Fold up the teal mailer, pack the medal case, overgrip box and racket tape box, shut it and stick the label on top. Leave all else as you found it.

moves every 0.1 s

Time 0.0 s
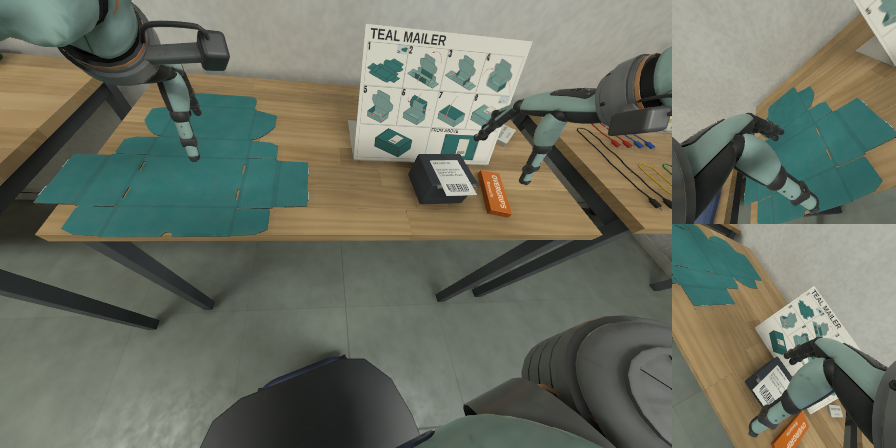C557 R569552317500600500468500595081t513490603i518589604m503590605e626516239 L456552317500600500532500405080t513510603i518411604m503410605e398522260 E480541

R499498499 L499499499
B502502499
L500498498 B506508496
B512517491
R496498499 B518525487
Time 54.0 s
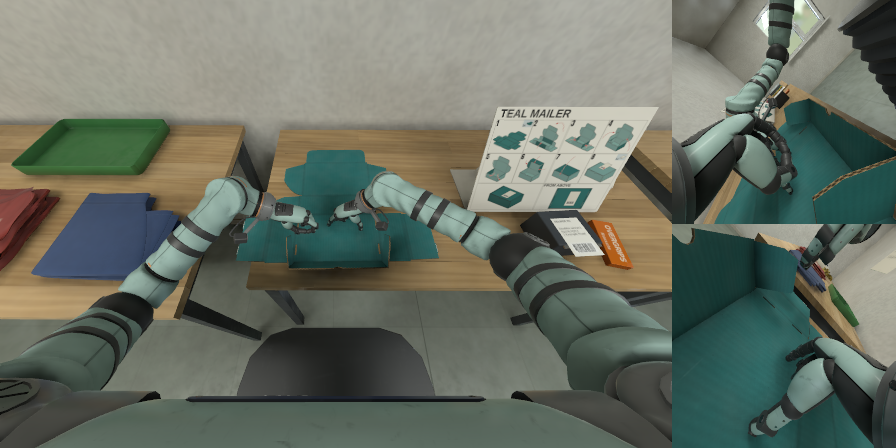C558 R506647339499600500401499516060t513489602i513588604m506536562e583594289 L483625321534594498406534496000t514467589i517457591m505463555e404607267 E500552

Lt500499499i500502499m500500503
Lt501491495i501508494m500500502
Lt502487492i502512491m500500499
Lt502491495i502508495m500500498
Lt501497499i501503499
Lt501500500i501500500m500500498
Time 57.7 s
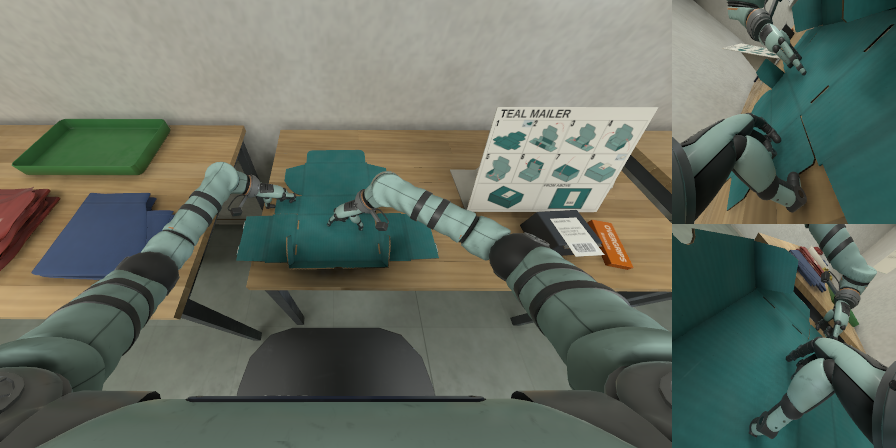C558 R506647339500600500401499516060t512490602i513587604m506536562e583594289 L457649361517598513404519478031t512490591i513431592m505463563e414600284 E500552

Rt499505501i501486503 L503497500504500485500
L502495500504500482500
L501493500504500482500
L502490500504500484500t501498499
L503488499503500487500
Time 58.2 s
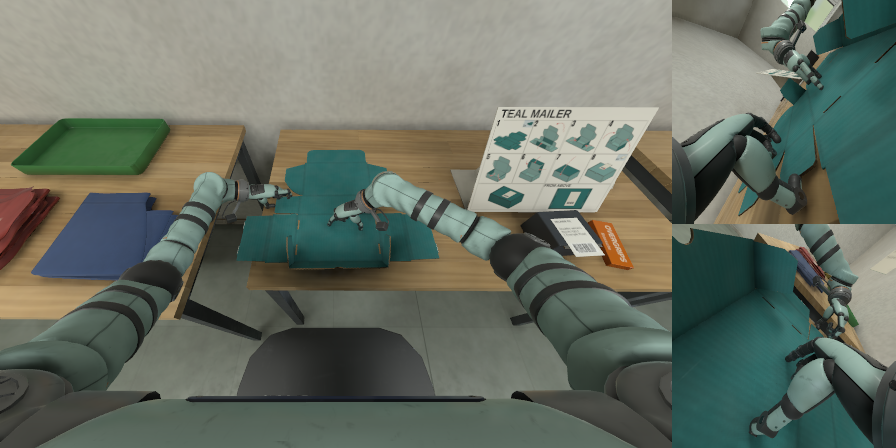C558 R506647339499600500401499516059t513490602i513586604m506536562e583594289 L457645361544588520414548480032t512492591i513431592m505463563e416603281 E500552

L504487499502500490500
Ri501488503 L505487500501500494500t502497499
L507485500500501497500t502496499
L509484500t502497499
L511485500500500499500
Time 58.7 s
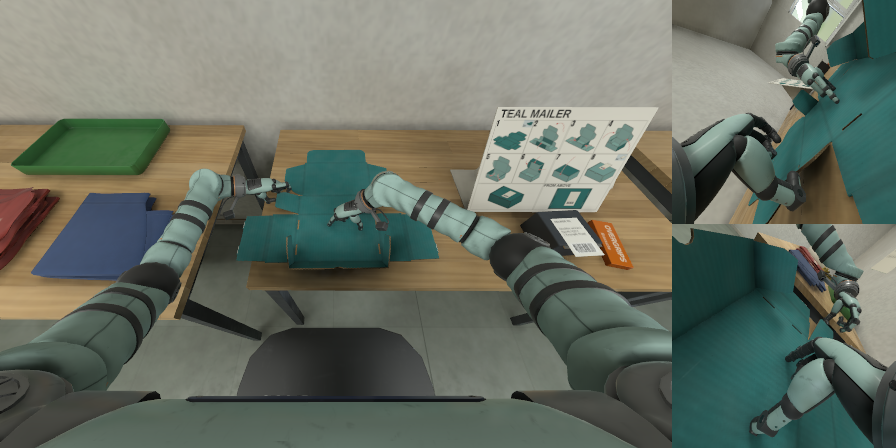C558 R506647339500600500401500516059t513490602i513587605m506536562e583594289 L459637361551584520418554482029t512489590i513431592m505463563e414603280 E500552

L512488500t502499499
L502493500499500502500
Rt500504500 L491500500499500505500
L487510500498500509500
Ri501487502 L489520500497500512500t500502501
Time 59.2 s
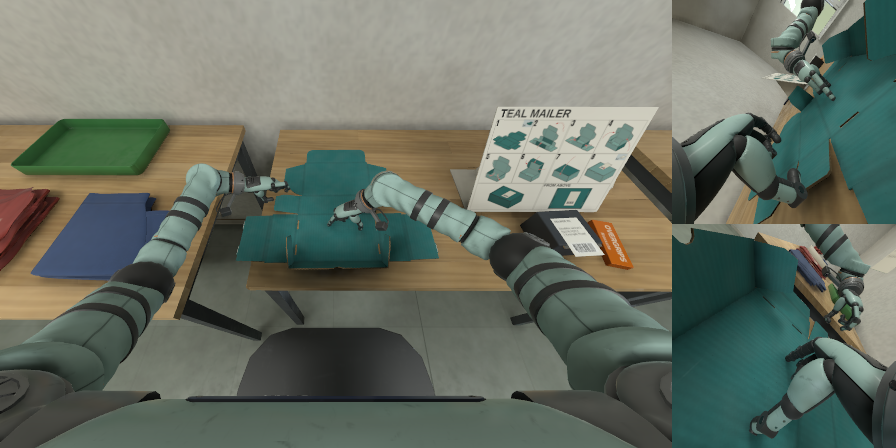C558 R506647339500600500401500516059t513490602i513587605m506536562e583594289 L456638361542589518413545480028t514488590i513431592m505463563e412602280 E500552

L493524501497500513500t499502501
L498523501497500513500
Ri501487503 L500514500498500508500t499501500
hold
hold
hold
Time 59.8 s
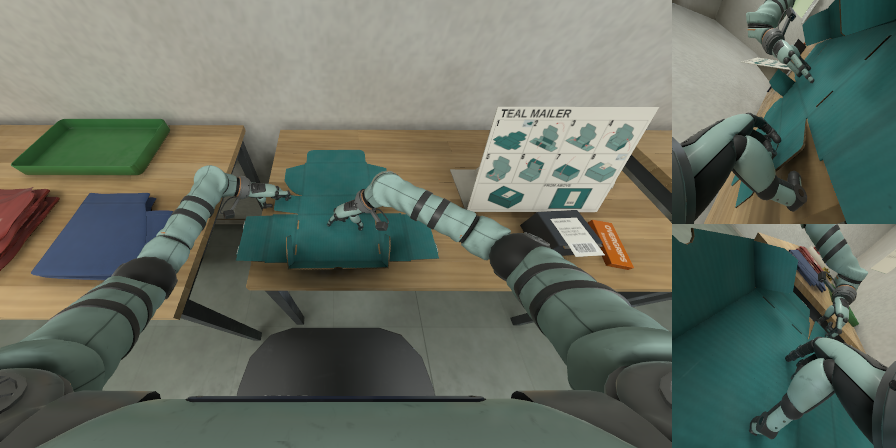C558 R506647339499600500401499516059t513490602i513587604m506536562e583594289 L455647361529595515407531479030t513490591i513431592m505463563e413601281 E500552

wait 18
Rt499505501
hold
hold
hold
hold
Ri500487503 L504502501
Rt499504501 L507504501
Rt500504501 L513501501501500497500
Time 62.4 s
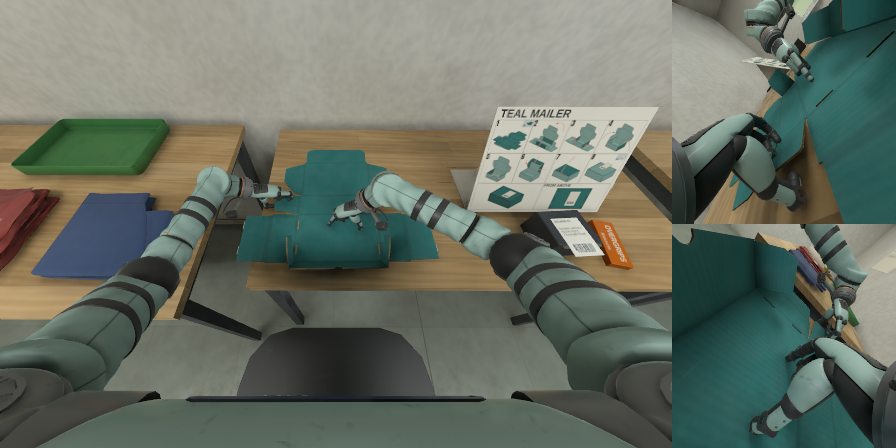C558 R506647339500600500401500516059t513490602i513587605m506536562e583594289 L457648361529594515408532479030t513490591i513431592m505463563e414601282 E500552

L516496501502500493500
Rt500504500 L513487500502500492500
L510477500501500493500
L512473500501500496500
L517474500
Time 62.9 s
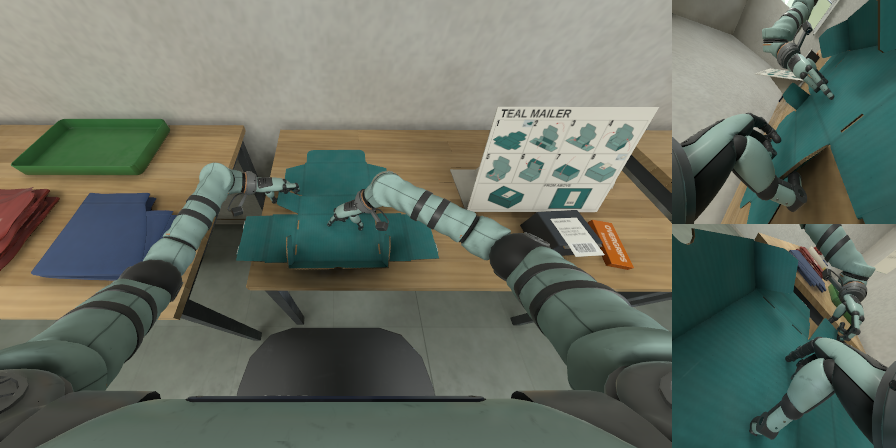C558 R506647339499600500401499516059t513490602i513587605m506536562e583594289 L465638361539590518412542480030t513490591i513431592m505463563e415603281 E500552

Rt500504501 L522478500
L526483501
L529489505500500501500
Ri501487502 L530495507499500502500
L530502506499500504500
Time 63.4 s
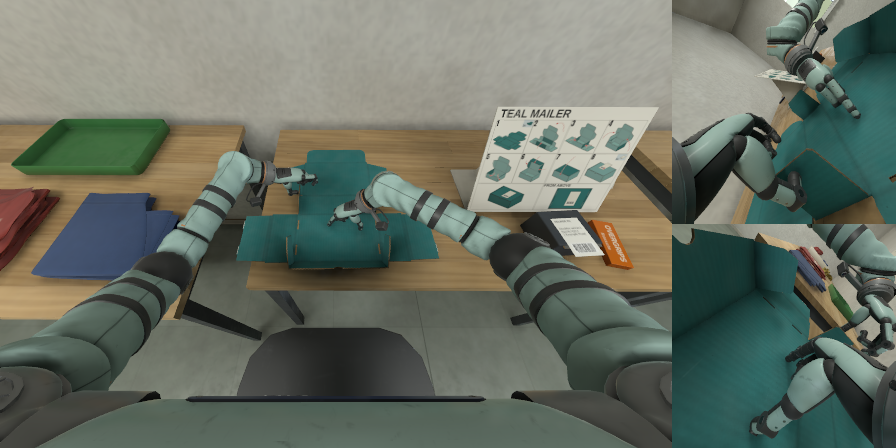C558 R506647339499600500401499516059t513490602i513587604m506536562e583594289 L479632363537591517411540480030t513490591i513431592m505463563e420601284 E500552

L530511503499500506500
L526518501499500506500
Ri501487503 L522523500499500506500
L516524500499500505500
L511522500499500503500
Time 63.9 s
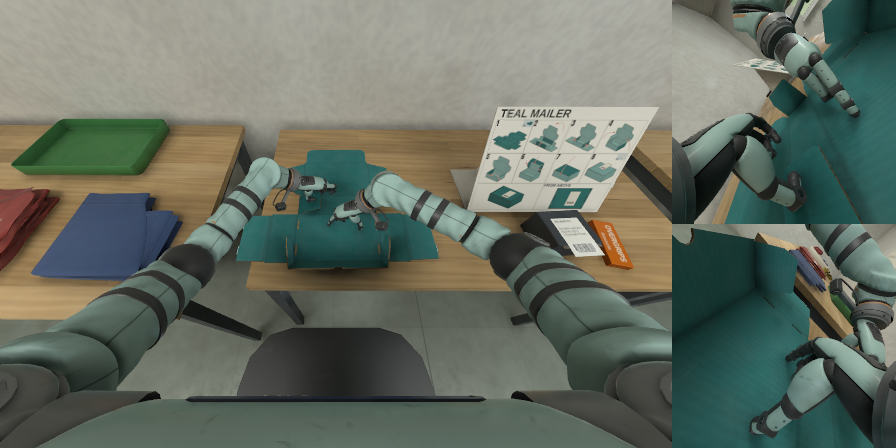C558 R506647339500600500401500516059t513490602i513587604m506536562e582594289 L491643364528595515407530479030t513490591i513431592m505463563e430601288 E500552

L506513500
L501504500
hold
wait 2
L500500500500500500500
Lt501500500
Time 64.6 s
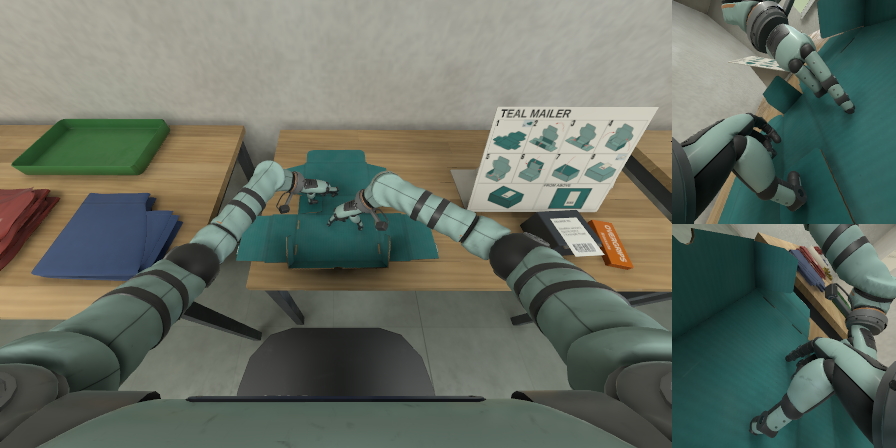C558 R506647339500600500401500516059t513491602i513587604m506536562e582594289 L492645364526595515407529479030t513489591i513431592m505463563e432601288 E500552

hold
hold
hold
hold
hold
Lt500501500
Rt501503500
hold
Lt501501500
hold
hold
hold
Rt501504501
hold
hold
hold
hold
Rt500504501
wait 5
Rt500503500
hold
hold
Rt501503500
hold
hold
Rt501504501 L499497500
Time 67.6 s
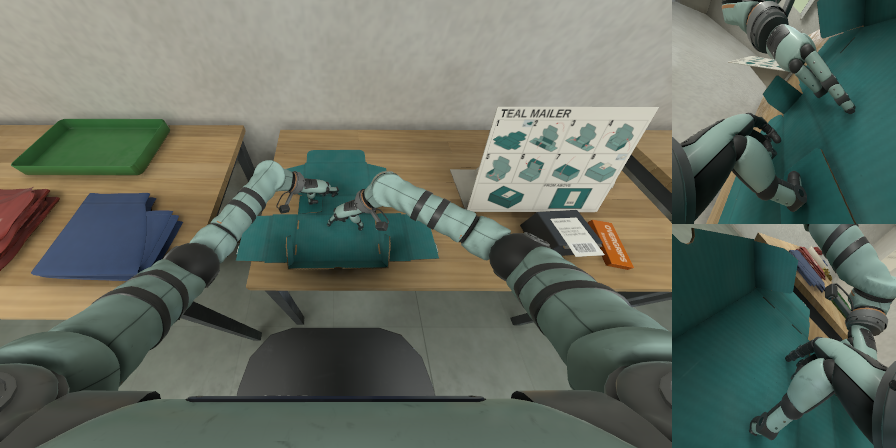C558 R506647339499600500401499516059t513490602i513587604m506536562e582594289 L492645364526595515407529479030t513490591i513431592m505463563e432601288 E500552

L497478499497502499500
L493457496495503499500
L485452492495504499500t499500500
L477458487495504500500
L467474480496503501500
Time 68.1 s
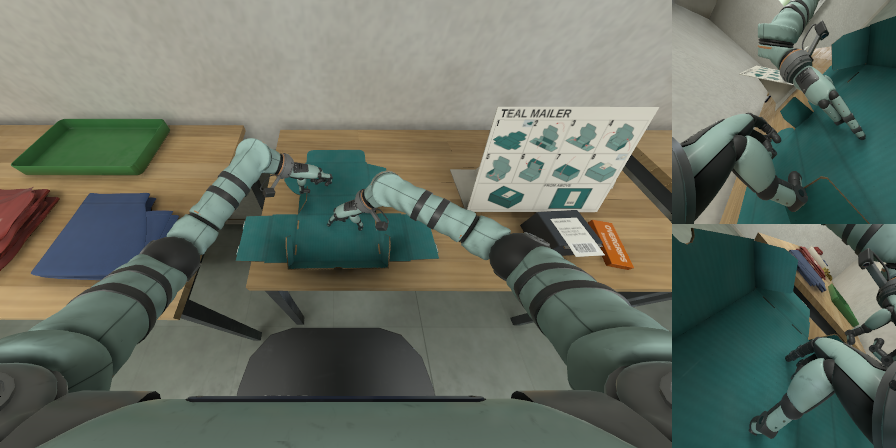C558 R506647339499600500401499516059t513490602i513587604m506536562e582594289 L486627360527596507406528482030t513490591i513431592m505463563e422597289 E500552

L458490474498502502500
L454498472498502503500
Ri500487503 L453500472498502503500
L453502472498502503500
L453505473498503503500
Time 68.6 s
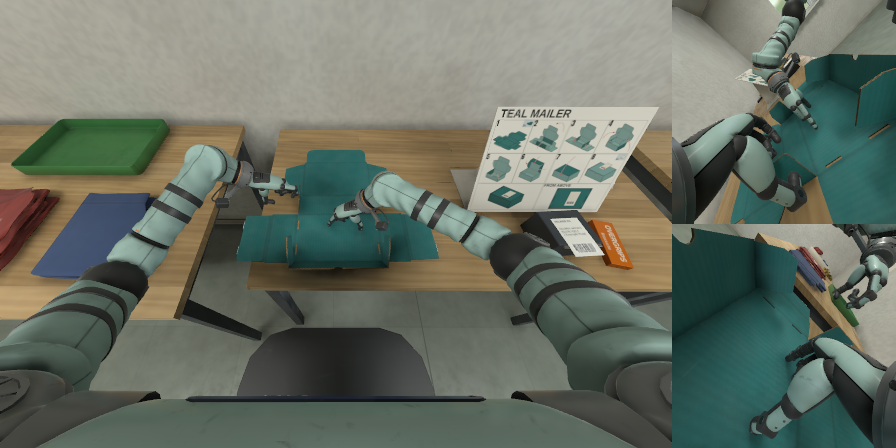C558 R506647339500600500401499516059t513490602i513587604m506536562e583594289 L461625345522597504404523484030t513490591i513431592m505463563e401598276 E500552

L454512476499503503500
L455518480499502503500
L457523482499502502500
L461528485499502502500
L473535491
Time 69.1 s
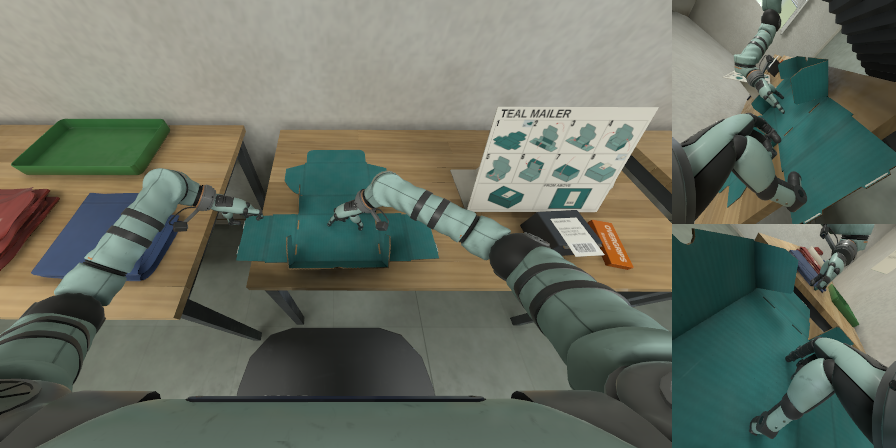C558 R506647339500600500401499516059t513490602i513587604m506536562e583594289 L437636334518598503403519488030t513490591i513431592m505463563e390598263 E500552

L487537496499501501500
Rt502504500 L496524499
L499507500
hold
hold
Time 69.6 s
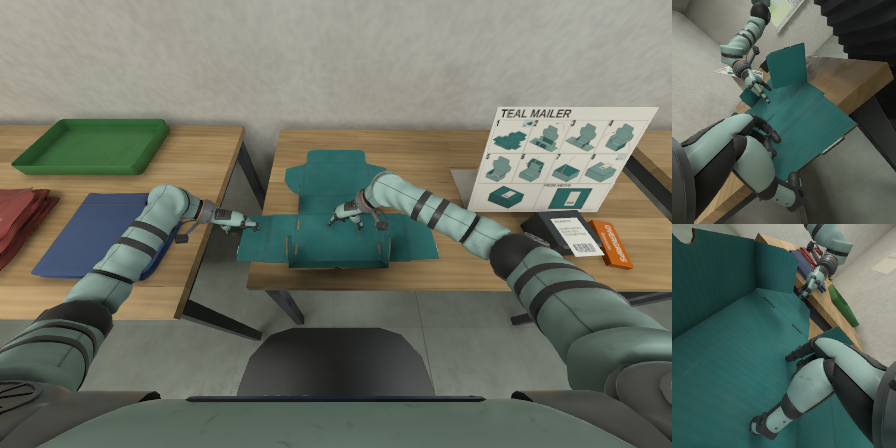C558 R506647339499600500401499516058t513491601i513587604m506536562e583594289 L433647333518598502402518489030t513490591i513431592m505463563e392601262 E500552

Rt502504501 L501499500
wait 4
Rt502504501
hold
hold
Ri501487502
hold
hold
hold
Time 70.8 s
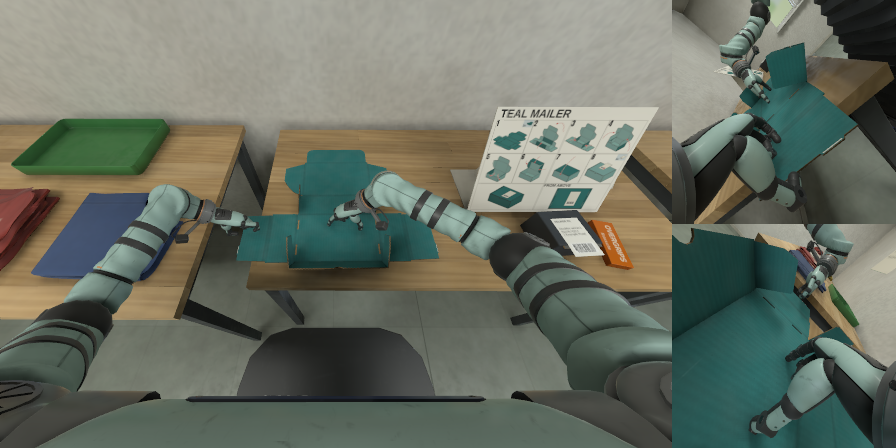C558 R506647339499600500401499516058t514491602i513587604m506536562e583594289 L433647333518598502402518488030t513490591i513431592m505463563e392601262 E500552

hold
hold
hold
Rt502503500
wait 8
Rt503504501 L501503500501500495500
L501506500501500491500
L501507500501500489500
L503508500501500489500
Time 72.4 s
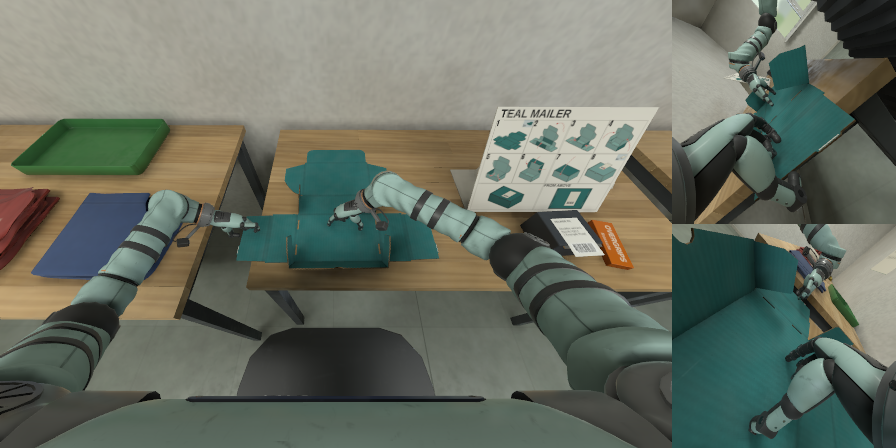C558 R506647339499600500401499516058t514491602i513587604m506536562e583594289 L434649333529596503405529489030t513490591i513431592m505463563e395603261 E500552

L511505500502499488500
L520500500502500488500
L517491500501500490500
L511482500501500492500
L511472500501500492500t500499500
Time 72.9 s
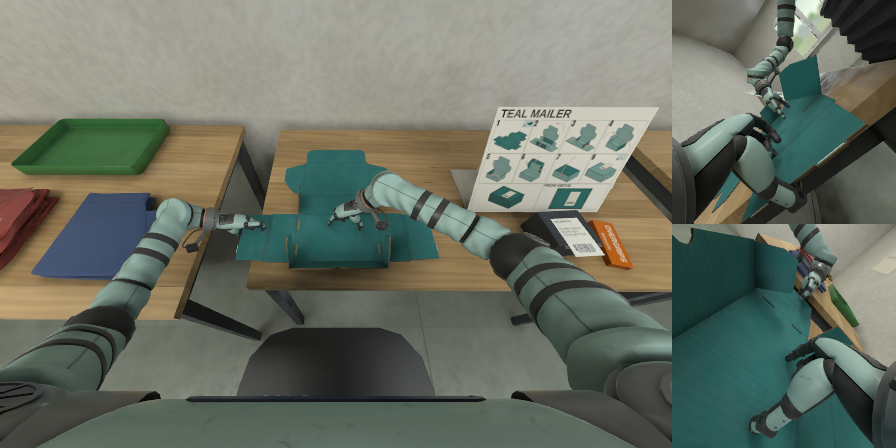C558 R506647339499600500401499516058t514491602i513586604m506536562e583594289 L441647333547588506413548489032t512492591i513431592m505463563e399606261 E500552

Rt502504501 L517464500501500491500
L523460500501500492500
L526459501501500492500t501498500
Rt502503500 L530462501500500493500e505503502
L534466500500500494500e509504504
